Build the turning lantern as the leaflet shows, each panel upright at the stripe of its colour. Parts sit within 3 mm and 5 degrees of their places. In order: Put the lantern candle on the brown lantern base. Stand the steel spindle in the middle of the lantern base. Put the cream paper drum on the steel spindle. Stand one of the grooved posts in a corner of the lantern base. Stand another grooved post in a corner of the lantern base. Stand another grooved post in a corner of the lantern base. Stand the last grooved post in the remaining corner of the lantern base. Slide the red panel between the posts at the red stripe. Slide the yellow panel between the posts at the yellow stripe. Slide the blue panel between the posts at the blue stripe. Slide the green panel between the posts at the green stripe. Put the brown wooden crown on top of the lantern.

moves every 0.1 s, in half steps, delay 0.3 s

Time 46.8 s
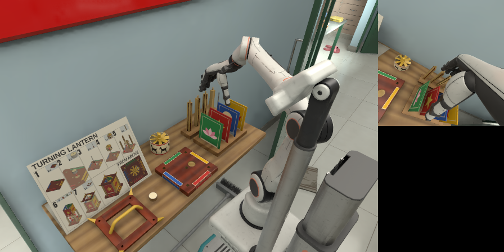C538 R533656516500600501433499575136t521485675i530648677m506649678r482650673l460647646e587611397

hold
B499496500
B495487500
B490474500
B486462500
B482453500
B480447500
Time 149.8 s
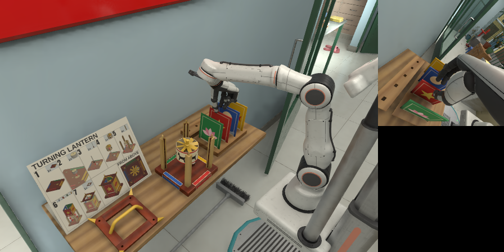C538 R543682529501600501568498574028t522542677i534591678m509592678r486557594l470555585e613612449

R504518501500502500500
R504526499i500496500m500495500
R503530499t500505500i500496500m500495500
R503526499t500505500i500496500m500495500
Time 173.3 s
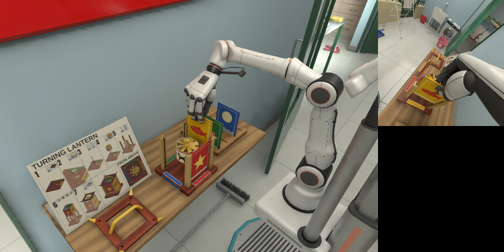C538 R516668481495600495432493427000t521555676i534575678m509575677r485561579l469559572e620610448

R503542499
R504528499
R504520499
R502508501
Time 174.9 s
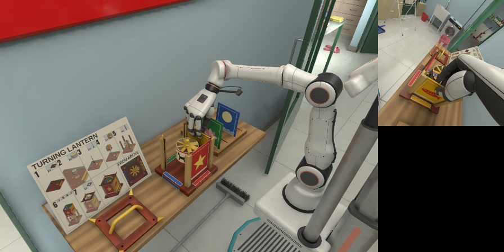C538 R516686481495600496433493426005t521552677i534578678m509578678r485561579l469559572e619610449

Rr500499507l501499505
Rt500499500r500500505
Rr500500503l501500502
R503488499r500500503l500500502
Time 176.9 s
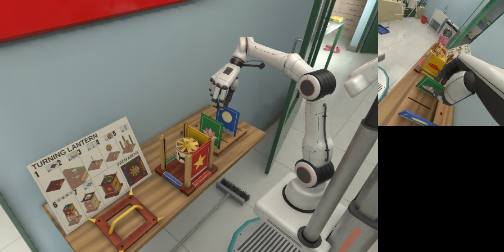C538 R549674526491599494433489427028t521542677i534591678m509591678r486557594l470555585e619615468

R518532521
R506526506
hold
hold
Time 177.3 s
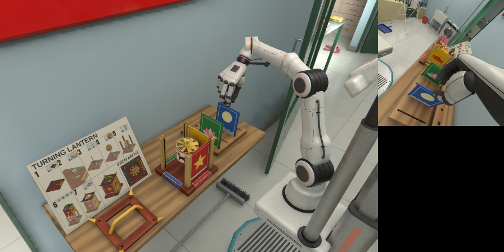C538 R558680539491599493433489426028t521542677i534591678m509591678r486557594l470555585e619619476

hold
hold
hold
R501498496
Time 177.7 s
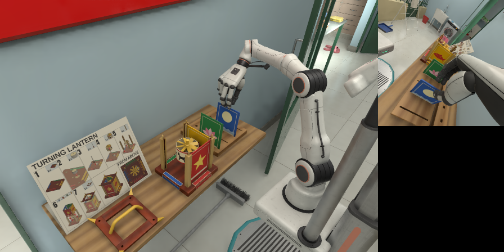C538 R558682540492599494433490426028t521542677i534591678m509591678r486557594l470555585e618619476

hold
hold
hold
R501508496t500506500i500494500m500495500
R502520494497500501500
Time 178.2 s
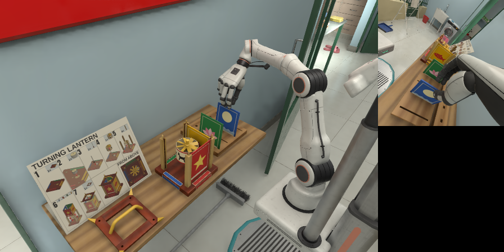C538 R558682539492599494433490426028t521542677i534591678m509591678r486557594l470555585e618619475

R501528496i500494500m500495500
R501530498t500505500i500494500m500495500
R501526498t500505500i500494500m500495500
R503518497t500505500i500494500m500495500
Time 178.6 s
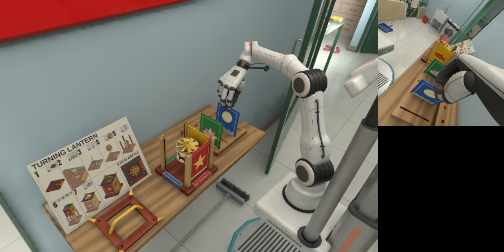C538 R558686539492599492433489426017t522547677i534585678m509586678r486557594l470555585e618619476

R503508499t500505500i500494500m500495500
Rt500505500i500494500m500495500
Rt500505500m500495500
Rt500502499i499497499m500499499
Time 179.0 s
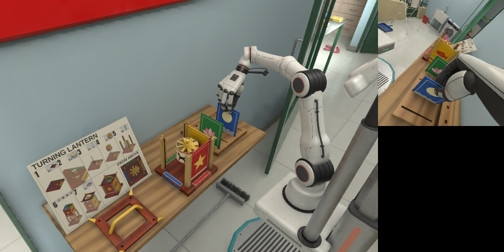C538 R558691539492599492433489426004t522553677i534578679m509580678r486557594l470555585e618619476

Rt500507497i498495498m500498498r500500499l500501498
Rt501513495i498493497m500496497r500500496l501500496
Rt501516494i498492496m499494497l501501496
Rr500500496l501501496
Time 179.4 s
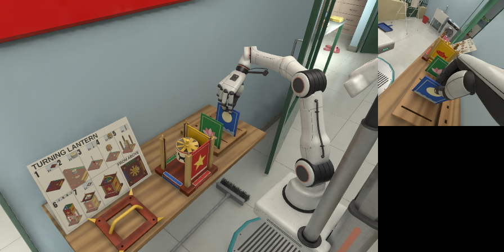C538 R558691539492599492433489426001t522554677i534576679m509577677r486557593l470555584e618619476

R501492498i498491497r500500496l501501496
R501486498m500495498r500501496
R503476499t502514496r500501496l500501497
R503470499r500501496l500501497
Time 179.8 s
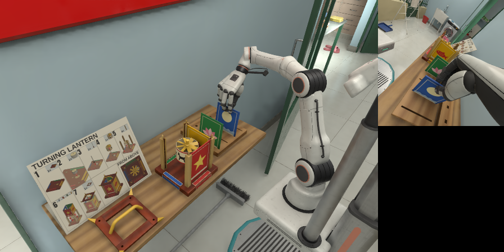C538 R558690539492599492433489426000t521556676i534576678m508576677r486557587l470557578e618619476

R503466499
R502466501r500501496l500501497
R502474501
R503484499
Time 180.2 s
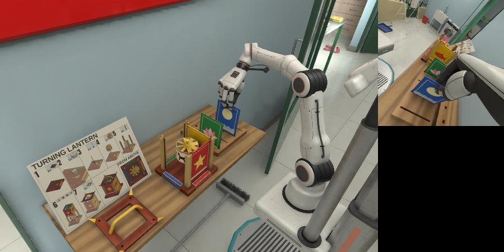C538 R558684539491599493433489426000t521555677i534575678m509576677r486558583l470558575e619619476

Rt502515495r499502499l500501499
hold
hold
R499476497r500502499
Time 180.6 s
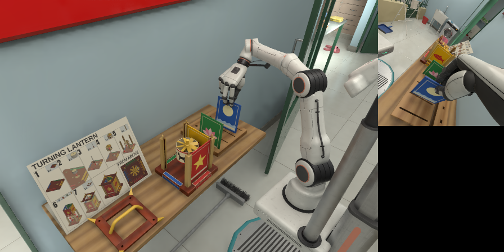C538 R558680539492599493433489426000t521555677i534575678m509576677r486559581l469559573e619619476

R494448494
R482424485
R472414477501502498500
R461410467
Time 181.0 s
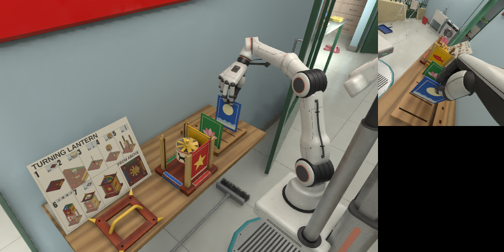C538 R557675539491599492433489426000t521555677i534575678m509576677r486561580l469560572e618619476

R453412460
R446416454
R442422448
R439432443502502501500
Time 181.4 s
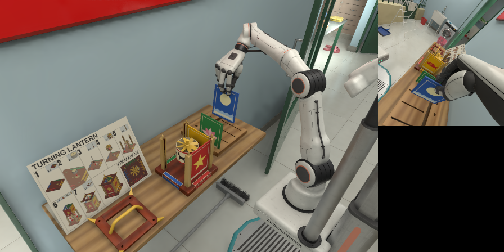C538 R549656532493599493433490427000t521555677i534575678m509576677r486561580l469560572e616618474

R437436438
R437442431
R436452429
R434460422
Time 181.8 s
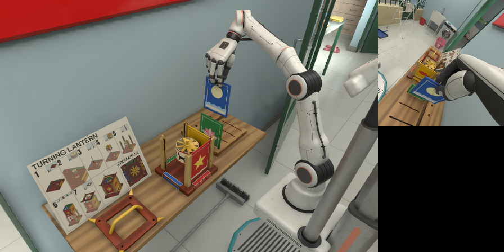C538 R534639518493600494432491427000t521555677i534575678m509576677r486561580l469560572e611619472

R435466420501502503500
R438472417
R439476413
R442482412501500503500
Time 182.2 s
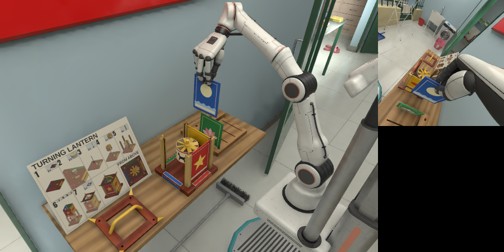C538 R521632503494600494432492427000t521555677i534575678m509576677r486561580l469560572e606619468

R443486410
R444488406
R446488405499502502500
R451492404
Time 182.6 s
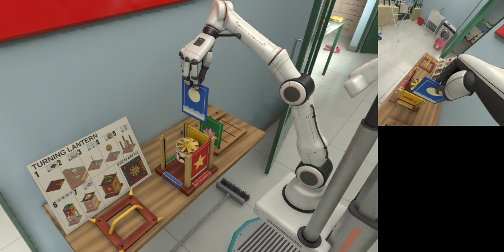C538 R507628484494600495432493427000t521555677i534575678m509576677r486561580l469560572e601618461

R455498406
R462506415501500504500
R471516431
R485524459
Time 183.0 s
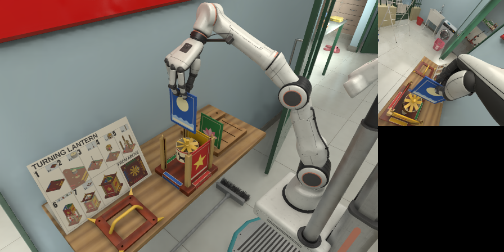C538 R495627461495600496431493428000t521555677i534575678m509576677r486561580l469560572e598618455

R497528484
R501518498
hold
hold
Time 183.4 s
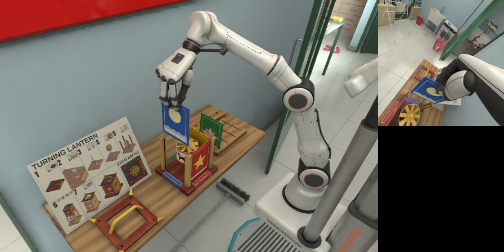C538 R491632453494600496431493428000t521555677i534575678m509576677r486561580l469560572e601616450

hold
hold
hold
hold
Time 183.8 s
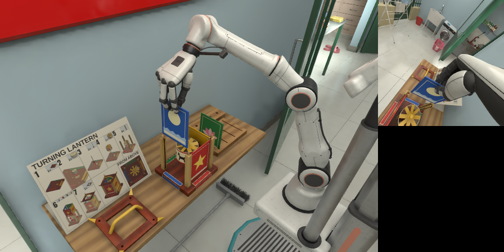C538 R491632453493600496431492428000t521555677i534575678m509576677r486561580l469560572e601615450

R506498502
hold
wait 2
R503500497500502500500
R504504495
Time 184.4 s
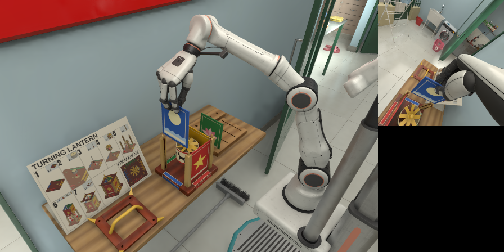C538 R491632453493600496431492428000t521555677i534575678m509576677r486561580l469560572e602615450

R506506496
R504508499
R502514501
R502522501
R504528499
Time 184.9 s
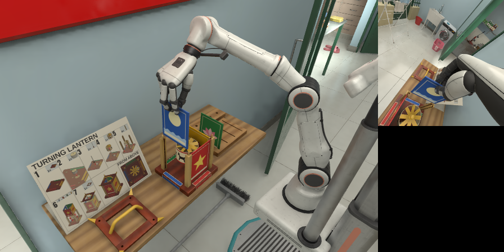C538 R492634452493600496430492429000t521555677i534575678m509576677r486561580l469560572e603615449

R504530499
R504518501
R502504501
hold
